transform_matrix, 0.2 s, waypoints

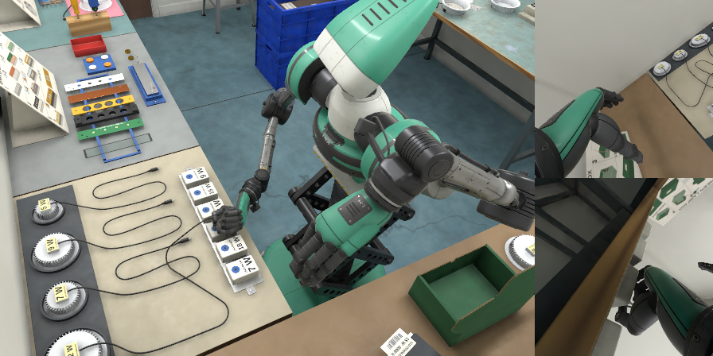R 472 -18 56, 100 -7 -2, 7 100 2, 3, tips 18 34 106, 18 58 108, 6 44 63, -10 43 56, -22 42 51. L 425 441 505, 0 0 -100, -100 0 0, 96, tips 15 12 123, 21 -106 124, 4 -106 125, -13 -107 122, -28 -104 102. Base. Camera 709 743 1089, -33 -61 -72, -90 43 5
right matrix: -0.014 0.069 0.998 0.472 0.020 0.997 -0.069 -0.018 -1.000 0.019 -0.015 0.056; gripper: 0.003; thumb: 0.018 0.034 0.106; index: 0.018 0.058 0.108; middle: 0.006 0.044 0.063; ring: -0.010 0.043 0.056; little: -0.022 0.042 0.051
left matrix: -0.002 -1.000 0.000 0.425 -1.000 0.002 -0.001 0.441 0.001 0.000 -1.000 0.505; gripper: 0.096; thumb: 0.015 0.012 0.123; index: 0.021 -0.106 0.124; middle: 0.004 -0.106 0.125; ring: -0.013 -0.107 0.122; little: -0.028 -0.104 0.102
base: 0.000 0.000 0.000

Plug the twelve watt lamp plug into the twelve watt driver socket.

right matrix: -0.012 0.068 0.998 0.456 0.015 0.998 -0.068 -0.016 -1.000 0.014 -0.013 0.063; gripper: 0.012; thumb: 0.017 0.027 0.106; index: 0.017 0.066 0.108; middle: 0.006 0.044 0.067; ring: -0.010 0.043 0.058; little: -0.022 0.040 0.054
left matrix: 0.000 -1.000 0.000 0.426 -1.000 0.000 0.000 0.441 0.000 0.000 -1.000 0.505
base: 0.000 0.000 0.001
